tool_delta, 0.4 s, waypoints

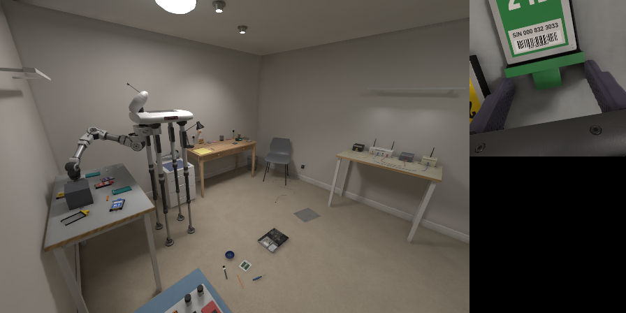R -1275 766 1302, -15 97 20, 79 0 61, 78. Base. Camera 784, 1 33 94, 100 -2 0

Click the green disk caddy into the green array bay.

R500500500500500500434 B500500500
